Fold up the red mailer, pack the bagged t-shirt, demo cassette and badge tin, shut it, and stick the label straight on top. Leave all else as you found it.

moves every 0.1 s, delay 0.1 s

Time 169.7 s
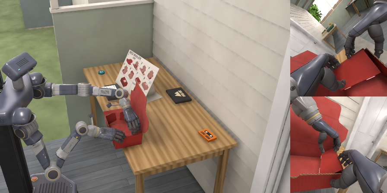C532 R458811625541585533591462483067t515507625i524595625m504585625r487581622l472583609e369834579 L480807638516597483464521591047t515484624i521420624m504423625r488423621l472421609e400775710

R493478497499498500500t501500500m500502500r500502500l500502500 Li500506501
R493479498498496499500t500499500i499497500m500503500r500507500l500507500 Li500508501
R496486499494488497500 Li500509501
R498493499490480495500t499499500i498497500 Li500510501
R499496499489476494500 Li500511500
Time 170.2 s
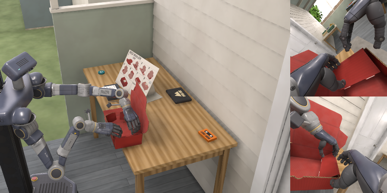C532 R455802625540585533591461489066t516507625i523589625m504587625r487585622l472588609e375831576 L480807639516597482464523591048t515484624i521418625m504423625r488423621l472421609e400776710

R500496500489475493500
R500496500489476493500e504490481 Li500511499
R499496500489476494500 Li500511499
R499496501489476494500 Li500511499
R500496501489475493500 Li500511499
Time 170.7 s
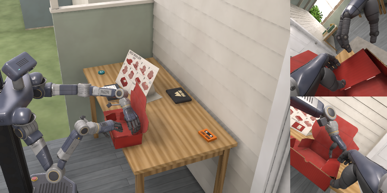C532 R454799624536588531580453539066t515507625i521587625m504587625r487588622l472589609e376826567 L480807638516597482464523591047t515484624i521421626m504423625r488423621l472421609e400776710

R502498501489475493500 Li500511499
R504500503489476494500 Li500512499
R507502503489476494500
R508502503489475493500
R508502503489475493500
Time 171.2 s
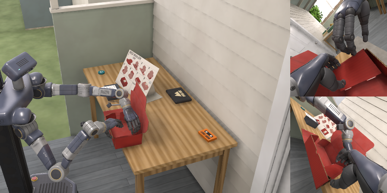C532 R455798625533590528541460582066t515507625i521587625m504587625r487588622l472589609e384817561 L480807638516597482464523590046t515484624i521422625m504423625r488423621l472421609e400776710

R508502503489476493500 Li500512500
R508502503489476493500
R508503503489477494500
R508508503491480495500
R509513504493485496500 Li501512498
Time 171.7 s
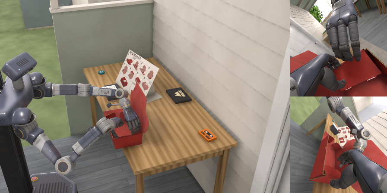C532 R459799626532592524494477597066t515507625i521587625m504587625r487588622l472589609e394805562 L480807638516597482464523590046t515484624i521423626m504423625r488423621l472421609e400776710

R510521505496492497500
R510527505498497499500
R508526505e498506503 Li500510499
R506520503
R504511501
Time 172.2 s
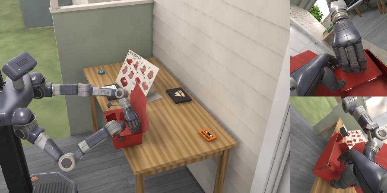C532 R464811629532592522479484596066t515507625i521587625m504587625r487588622l472589609e397804566 L480807638516597482464523590045t515484624i521425625m504423625r488423621l472421609e400776710

Li500509499
hold
hold
R500503500498501499500t500504500i500495500m500495500r500495500l500497500 L499517503i500509500
R501506500497502498500l500497500 L500517503i500508500
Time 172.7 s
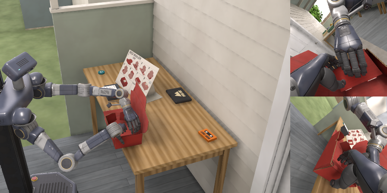C532 R465814629533592522479485597066t515507625i521587625m504587625r487587622l472589609e396805566 L480807638516597482464523590045t515484624i521424625m504423625r488423621l472421609e400776710

R501507500496502497500i500495500m500495500r500495500l500498499 L500516502
R501507500496501498500t500504500i500495500m500495500r500495500 L501516502505499501500
R501506500496501498500i501500500m500495500r500495500 L501516502i500507500
R501506500496501499500t500504500i500501500m500495500r500495500l500497499
R501505500496499500500t500504500i500502500m500495500r500495500l500494500
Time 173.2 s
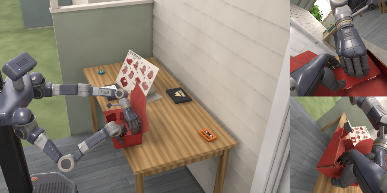C532 R466817628537592515481492598053t515512625i521581625m504579625r487580622l473585609e395806565 L480807638516597482463523590045t515484624i521425625m504423625r488423621l472421609e400776710

R502504500497498501500t500504500m500499500r500495500l500494500 Li499507500
R502504499498498501500t500504500m500501500r500495500l500494500 Li499507500
R501505499498498501500t500504500r500495500l500494500 Li499506500
R502505500497498502500t500504500r500495500l500494500
R502504500497498502500t500505500r500499500l500494500 Li500506499
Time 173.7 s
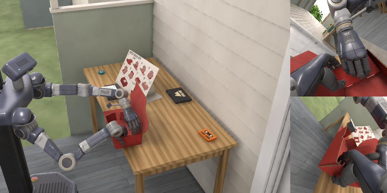C532 R466819628536593511479497598047t515518625i521582625m504578625r487572622l473576609e397805566 L480807638516597482464523590045t515484624i521424626m504423625r488423621l472421609e400776710

R502504500498498501500t500505500l500495500
R502504499498499501500t500505500l500495500 L501516503i500506499
R501504498t500505500l500495500 Li499506500
R501503498t499505500l500495500 Li499505500
R501503498t500505500l500495500
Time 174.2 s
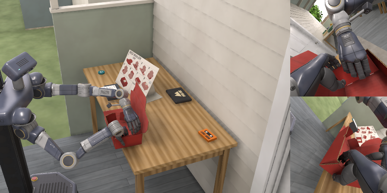C532 R467821627533594508476500597040t515525625i521582625m504578625r487572622l472566609e398803567 L480807638516597482464523590045t515484624i521424625m504423625r488423621l472421609e400776709

R501503497t500508498i500495500m500498500r501503500l500511500
R501503497t502524491i500486498m500493498 Li500504501
R501503498t505537482i499478496m501488497
R501503499t506537480i499479495m501487496r500497499
R499501501t505533483i499481495m500488497r500494499l500499500
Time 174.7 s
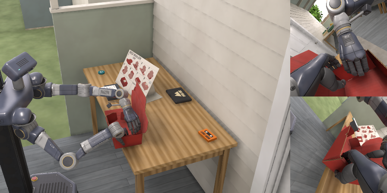C532 R467822626533594508476500597020t515538621i521573624m504572624r488574622l472575609e398803567 L480807638516597482464522590044t515484624i521425625m504423625r488423621l472421609e400776710

R499500500t504526487i500480495m500487497r500494499l500496500 Li500501501
Rr500495499
Rt505527485i500478494m501486496r500495499l500496500 Li500501500
R500501500t505529484i500478493m501486496l500497500
Li499501500
hold
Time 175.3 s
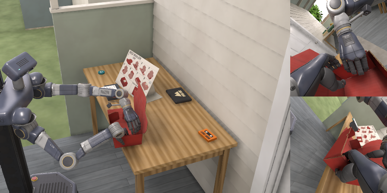C532 R467822626533594508476500597012t515543621i521570625m504569624r488568621l472570609e398803567 L480807638516597483464522590045t515484624i521424625m504423625r488423621l472421609e400776710

hold
Li500501501
hold
L501513502
R500501499 L501511501i500501501
R499500499 L501509500
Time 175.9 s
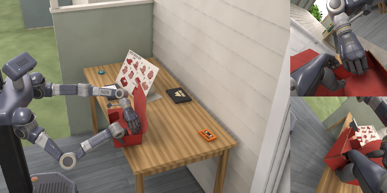C532 R467822626533594508476500597012t516543621i521570625m504569625r488568621l472570609e398803567 L480807638516597483464522591045t515484624i521424625m504423625r488423621l472421609e400776710

L501507500e501495495
L500505500e502494495
Rt504528485m500486495r500496499 L500504500
R499499501t503524487i499482494m500488495l500497500
Rt502518491i499485495m500490496r500498500 Li499500499m500496501
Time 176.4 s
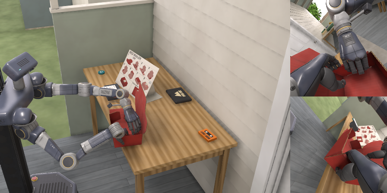C532 R467822625533594508476500597003t516547620i521566624m504565624r488566620l472570609e397803566 L481807637515598485463520591044t515484624i521424626m504426624r488423621l472421609e400774709

Rt501513495i499489497m500491497r500499500
hold
Rt501515494i500488497r500498500l501499500 Lm500496502
Rt502519490i500486495m501490496 Li500501500m500495502
Rt503523487i500483494m501489495r500497500
Rt501516492i500487496m501491496 Lm500495502
Rt501515493m500490496l500499500 Lm500494502
R499500501r500497499 L498505501i501501500
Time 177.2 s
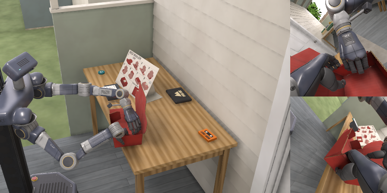C532 R467822625533594508476500597003t516546621i521565624m504565624r487564621l473566609e398803566 L481807638516598486463519591045t515484624i521423625m504425625r488423621l472421609e400773709

R499502501 L498507501
L498509502m500494502
R500503500t501519491i499487495r501497499 L498511502i500502500
R500504500t502522489i499484495m501489496r501496499 L498513502i500503500
R500505500t503526486i499482493m501488495 L498514502i500504500
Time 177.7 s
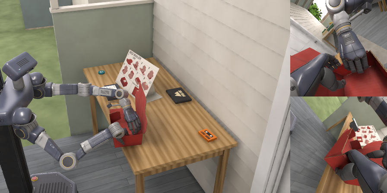C532 R467822625533594508476500597003t515546622i521565624m504564624r488564621l473565609e397803566 L480807638517597484463521591047t515484624i521421625m504423625r488423621l472421609e400774710

R500506500t503527485i499481493m501487495 L498516503
Rt503528485r500495498l500499500 L498517503i500506500m500496502
R500506500t503527485 L499517502
Li500508499
Li500509499
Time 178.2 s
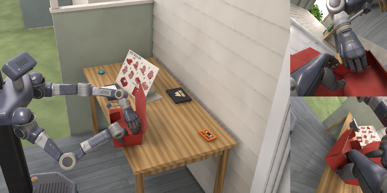C532 R467822625534594508476500597003t515546622i520564624m504564624r487563620l473565609e397804566 L480808639518597483463523590048t515484624i521419626m504422625r488423621l472421609e400776711

Li500510499
Li500511499
Lm500496503
Rt503521490i500486495m500490496r501496499 Li500512499
R500505500t501507497i500495499m500496499r500499500 Lm500496503
R500504500t500499500i500501500m500501500r500501500l500501500 Li500513499
R500502500t500498500i500502500m500502500r500502500l500503500
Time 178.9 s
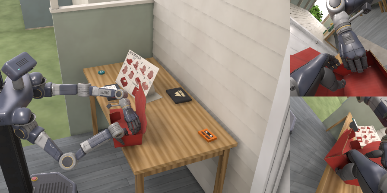C532 R467822625534594509476500597004t515546622i520565624m504564625r488563621l473564609e397804567 L480808638518597483463523590047t515484624i521420625m504424625r488423621l472421609e400776711

R500500500t500497500i500503500m500503500r500503500l500504500 Li500514499
R500498500t500497500i500504500m500504500r500504500l500505500
R500497500t500479501i500512500m500511500r500511500l500510500 Li499514498
R500497500t500479502i501510501m500509500r500508501l500508500 Li499515498m500494502
R499497501t500483502i501505501m500504501
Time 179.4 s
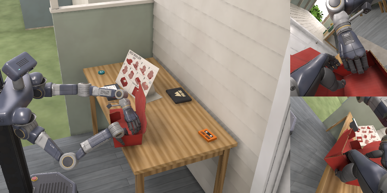C532 R467822626533594508476500597013t515541622i520569624m504569625r487568621l473570609e398803567 L480808638518597482463523590046t515484624i521421626m504424626r488423621l472421609e400776711

R499496501i501499501 Li500515498m501493502
R499497500t500497500i500496500 Li500516498m501492502
R499497500m500499500
R499497501
R500498501t500499500 Li499517498m501491502
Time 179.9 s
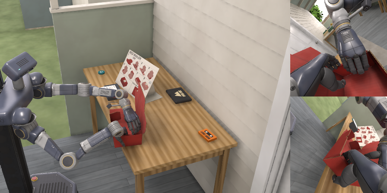C532 R466820626533594508476500597039t515520624i521575625m504575626r487575622l473576609e398803566 L480808638517597482463523590046t515484624i521421626m504425626r488423621l472421609e400776711

Li499517497
Li499518497
Lm501491501
Lm501490501
Li499519497
hold
R500501500 Lm501490502
Li500520496
Lm500489502
hold
Li499520496
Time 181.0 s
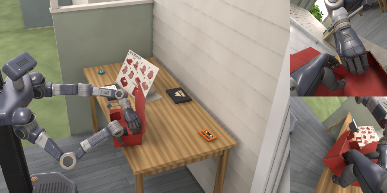C532 R466819626533594508476500597040t515520624i521574625m504574626r487575622l473576609e398803566 L480808638517597482463523590045t515484624i521422625m504425625r488423621l472421609e400776711

L498517503i499521496
L499519504m500488502
L499520504m500488503
R501501500 L500522504m500487503
Li500522496
L500522505
Lm500486503
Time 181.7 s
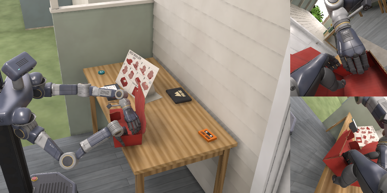C532 R466819626533594508476500597040t515520624i521574625m504574626r487575622l473576609e398803566 L480808638518597481463524590045t515484624i521422625m504425625r488423621l472421609e400776711

Li499523496m500486503
hold
Lm500485503
hold
Li500524495
Lm500485503
L500521503i499525495
L500519503i499525495m499484503
L500516502
L500514502i499525495
L500513502m499483503
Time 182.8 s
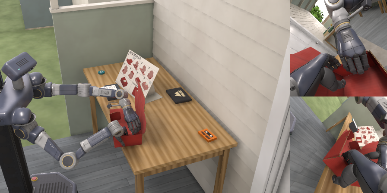C532 R466820626533594508476500597040t515520624i521574625m504574626r487575622l473576609e398803566 L481808638517597482463523590045t515484624i521422626m504425625r488423621l472421609e400776710

Li499525494m499482503
hold
Li499524494m499481503
hold
R499497501t500491500i500509500m500509499r500509500l500508500 Lm499480503
R498492503t500488500i500512500m500512499r500512500l500512500
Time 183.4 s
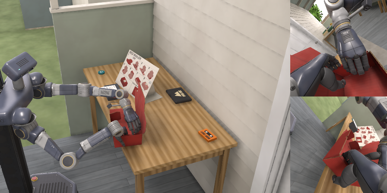C532 R466819626533594508476500597040t515519624i521574625m504575626r487575622l473577609e398803566 L481807638517597483463522590044t515484624i521423626m504425625r488423621l472421609e400775709

R498488505m500510500 Lm499479503
R498487506
R497486504l500501500 Lm499478503
R496484503e504491498
R496479501e505487496 Lm499477503
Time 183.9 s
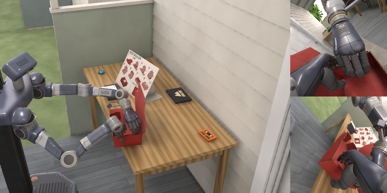C532 R465813628533594508476500597063t514508624i521586625m504586625r487587622l472589609e399800567 L481807638517597483463522590044t515484624i521423626m504425625r488423621l472421609e400775709

R495473498
R494475497502504500500 Lm499476503
R493483497506512501500
R493490498509518503500
R493494499510522504500 Li499524493m499475502
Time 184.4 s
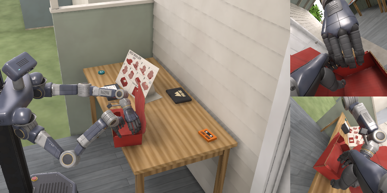C532 R462801627534594509484496599063t514507624i521586625m504586625r487587622l472589609e400797564 L481807638517597483463522590044t515484624i521423626m504425625r488423621l472421609e400775709

R493497499511524503500
R492497499512524503500 Lm499474502
R492497499512524503500
R492498499511524503500
R492498499511524504500e485517498 Lm500473503
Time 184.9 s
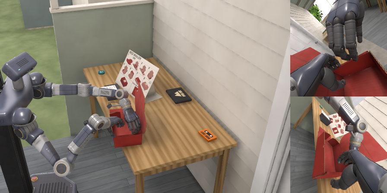C532 R457798626533593515534474590063t514507624i521586625m504586625r487587622l472589609e391809561 L481807638517597483463522590045t515484624i521423625m504425625r488423621l472421609e400775709

R493497500512524504500
R493497499512524503500 Lm500473502
R492497499511524503500
R494499500511524504500 Lm500473502
R497502502511524504500 Lm500472502
